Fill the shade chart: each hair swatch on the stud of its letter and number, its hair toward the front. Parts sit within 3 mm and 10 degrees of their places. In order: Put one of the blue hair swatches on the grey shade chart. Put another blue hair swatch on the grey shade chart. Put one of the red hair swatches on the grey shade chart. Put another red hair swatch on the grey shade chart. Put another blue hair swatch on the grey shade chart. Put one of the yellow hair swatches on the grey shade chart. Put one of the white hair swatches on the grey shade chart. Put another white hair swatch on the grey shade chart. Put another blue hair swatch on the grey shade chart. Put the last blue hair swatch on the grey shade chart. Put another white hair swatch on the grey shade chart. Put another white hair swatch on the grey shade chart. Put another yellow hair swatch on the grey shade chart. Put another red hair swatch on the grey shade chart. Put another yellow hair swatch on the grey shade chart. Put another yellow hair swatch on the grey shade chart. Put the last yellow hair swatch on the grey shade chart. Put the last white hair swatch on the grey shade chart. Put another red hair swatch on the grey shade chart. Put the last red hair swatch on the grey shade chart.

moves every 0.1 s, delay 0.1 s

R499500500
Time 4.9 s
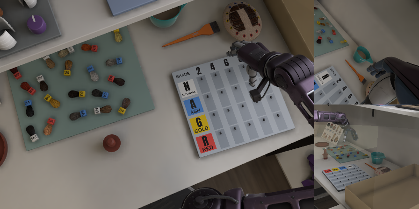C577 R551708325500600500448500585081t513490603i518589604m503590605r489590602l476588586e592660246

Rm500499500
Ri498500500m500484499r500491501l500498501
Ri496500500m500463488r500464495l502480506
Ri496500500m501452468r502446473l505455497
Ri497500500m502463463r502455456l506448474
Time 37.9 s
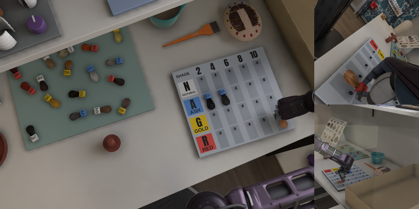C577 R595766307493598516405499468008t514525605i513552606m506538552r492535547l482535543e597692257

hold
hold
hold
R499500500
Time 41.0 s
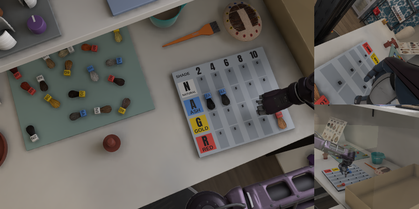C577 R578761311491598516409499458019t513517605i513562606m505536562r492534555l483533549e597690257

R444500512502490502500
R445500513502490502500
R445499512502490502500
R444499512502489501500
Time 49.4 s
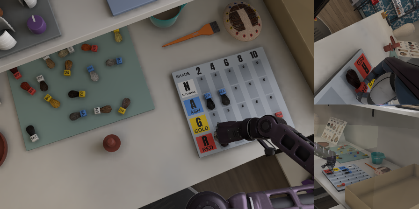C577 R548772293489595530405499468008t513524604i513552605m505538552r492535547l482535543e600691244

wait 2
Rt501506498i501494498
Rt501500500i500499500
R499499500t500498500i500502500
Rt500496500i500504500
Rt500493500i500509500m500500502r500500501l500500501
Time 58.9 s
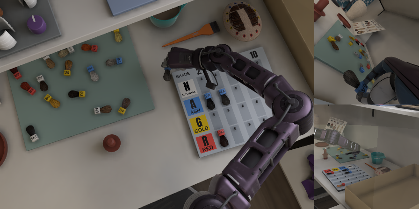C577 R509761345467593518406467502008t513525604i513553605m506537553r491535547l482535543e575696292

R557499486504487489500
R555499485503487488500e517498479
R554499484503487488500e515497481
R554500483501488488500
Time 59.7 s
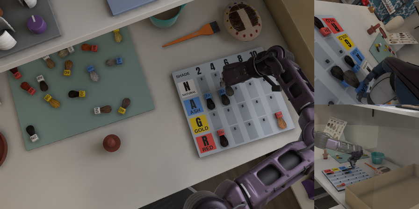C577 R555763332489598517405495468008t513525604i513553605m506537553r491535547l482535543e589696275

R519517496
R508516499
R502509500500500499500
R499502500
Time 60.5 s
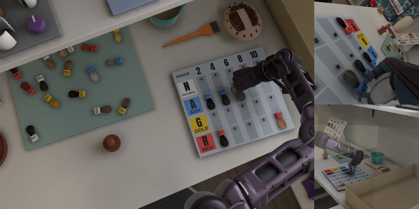C577 R562769330493598516407500464008t513525604i513553605m506537553r491536547l482535543e588696276

R498499500
hold
R498499500
hold
hold
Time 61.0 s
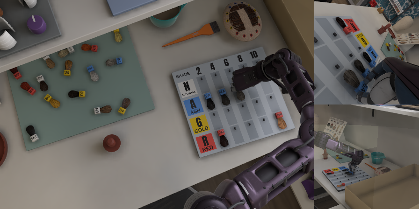C577 R562769331493598516407500464008t513525604i513553605m506537553r491536547l482535543e588696276

hold
R499501500499501499500
R498502500499502499500
R498503500499502499500
R499503500499501499500
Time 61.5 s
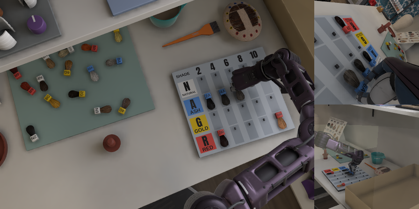C577 R562770331494599515406500466008t513525604i513553605m506537553r491536547l482535543e588696276

R499503500
R499503500
R499504500
R499504499
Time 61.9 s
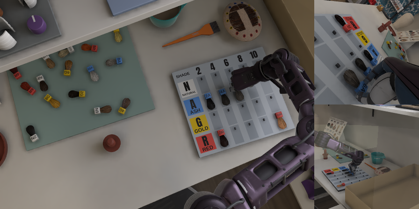C577 R562771331495599514406500466008t513525604i513553605m506537553r491536547l482535543e587696277

hold
R499500499
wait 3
Rt501508498i501492498
Rt500503499i500497499
R499499500t500499500i500501500
Rt500497500i500503500
Rt500495500i500505500
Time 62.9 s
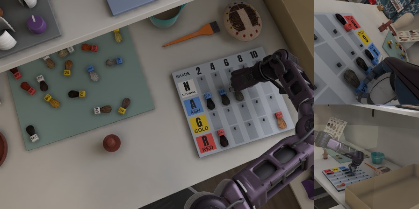C577 R562772331495599514406500466009t513523604i513554605m506537553r491536547l482535543e587696278

R499497499t500494500i500507500m500499504r500499504l500499503
R499488499i500505500m500500505r500499503
R498480499t500498500m500500506r500498506l501498505
R490476499m500500505r500500503l500500503
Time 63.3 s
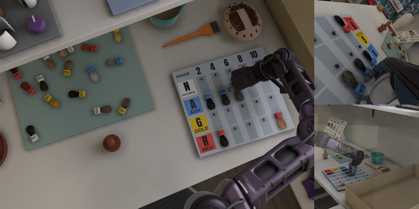C577 R562769331495599515406500466018t513518604i513560605m506537557r492535550l482534545e588696277

R480478498501499500500m500500504r500501503
R465484497502497500500r500500502l500500501
R453490497502496501500l500500501
R445495496503495502500m500500501
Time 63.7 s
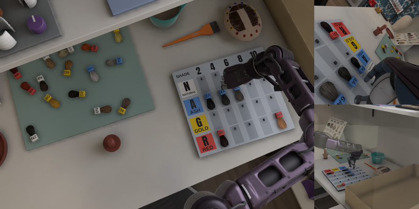C577 R552762330495599516407501464018t513518604i513561605m506537561r492535554l482534548e589696274

R443498496503494502500r500500501l500500501
R442499495504493502500r500500501
R442500496504493502500
R442500496504493503500r500499501
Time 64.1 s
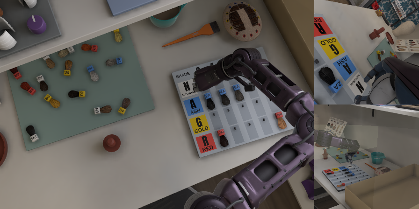C577 R529761329491598520410501456018t513518604i513561605m506537562r492534555l482534549e586695280

R441500496504493503500
R442500495503493503500
R443499495503494503500
R443499496504494503500l501499501e470497527
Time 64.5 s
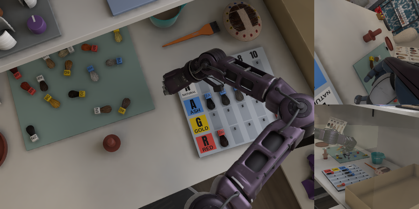C577 R506761328486596523415500448018t513518604i513561605m506537562r492534556l482534549e577694290

R443500495504493503500e466497527
R442500495504493502500e462498526
R443500496504494502500e461498524
R443499496504493503500e458500521
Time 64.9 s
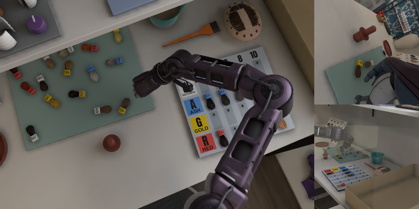C577 R483761327481594527420501440018t513518604i513561605m506537562r492534556l482533550e564693301

R443499495503493504500e457501519
R443500495503494504500
R442499496504494503500
R443499496504493503500
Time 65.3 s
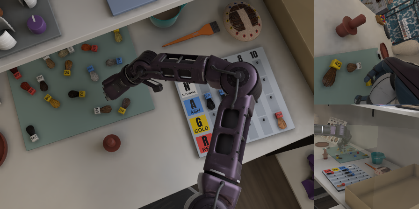C577 R459761325474592529426500433018t513518604i513561605m506537562r492534556l482533550e546693309

R443499496503493503500
R443500495503494504500
R443500495503494504500
R444500496503494504500
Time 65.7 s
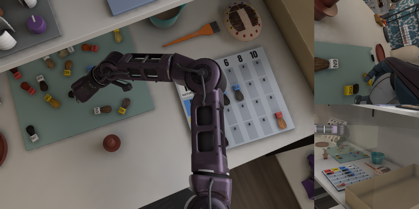C577 R436761324468590530432500426018t513518604i513561605m506537562r492534556l482533550e525696313

R445501496503494503500
R448505496503495503500
R454509496503496502500
R467514497502497502500
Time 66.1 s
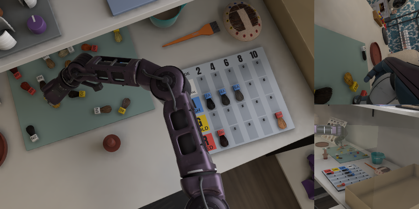C577 R414763322462588529439500421018t513518604i513561605m506537562r492534556l482533550e505702310

R480516498
R492512500
hold
hold
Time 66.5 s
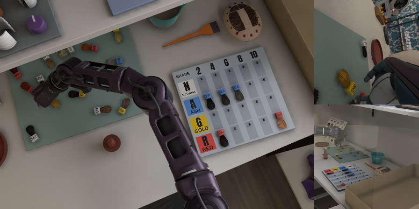C577 R406768322460587529440500420018t513518604i513561605m506537562r492534556l482533550e494708305

hold
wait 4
R501505499
R502511500
R502514500501501499500
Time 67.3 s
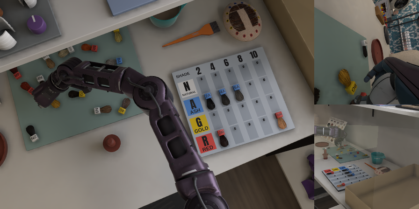C577 R406768322460587530440500420018t513518604i513561605m506537562r492534556l482533550e494709305

R501512499t500504500i500496500
R500509499
R500505499
R500502499t499503500i499496500
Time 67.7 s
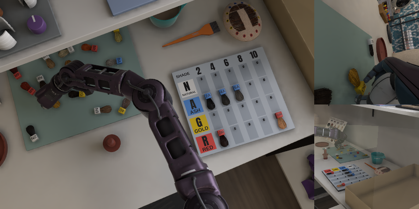C577 R407773323461587531439501421014t513520604i513558605m506537562r492534556l482533550e493712304

Rt499503500
Ri500496500
Rt500503500i501495500
Rt500504500i500497500
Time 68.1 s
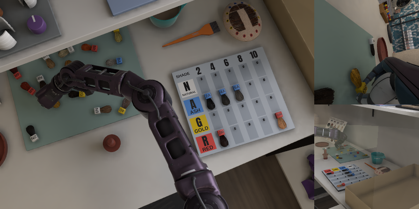C577 R407774323461587531439501420010t512523604i513555605m506537562r492534556l482533550e493712304

Rt500503499i500497499
Rt501507498i501493498m500500498r500500498l500500498
R500494499t501511497i502489496m500500497
R500484499r500500497l501500498
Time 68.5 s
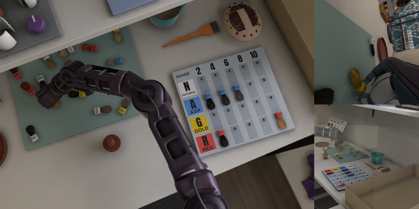C577 R407774323461587531439501420008t512524604i513553605m506537562r492533556l482533550e493712304

R506476499t501512497i502489496m500500497l501500498
R516474498500501500500m500500497r500500498
R529476498500502500500i501490497r500500498l500500498
R543482498500503500500m500500497r500500498l500500498
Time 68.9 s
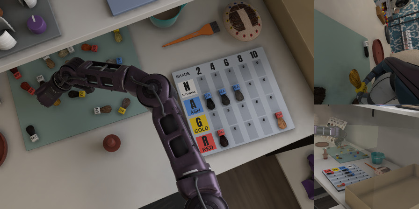C577 R410766323461587531439501421007t512525604i513552605m506537558r492533553l483533547e498706307

R552489498499504500500
R558495497499504500500i502489497m500500498r500500498l500500498
R559498497500505500500m500500498r500500498
R560500497500505500500
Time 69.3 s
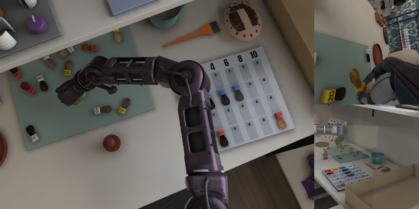C577 R429761322462587533435501424007t513525604i513553605m506537555r492533551l482533545e519698312

R559500497499506500500
R559500498499506500500m500501498r500501499l500501499
R559500498500506499500
R560500498500505499500
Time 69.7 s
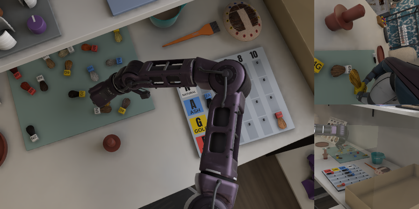C577 R453761321465586536429500430007t512525604i513553605m506537553r492533549l482533544e542694310

R559500497500505500500
R559500498500506500500t502511497r500501499l500501500
R559500498500506499500
R559500498500505499500
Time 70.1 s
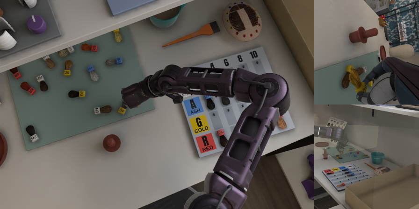C577 R478761321467586539423500436008t512525604i513553605m506538552r492534548l482534543e565694300

R558500497500505499500
R559500498500506500500r499501499
R559500498500506500500
R559500498500506499500
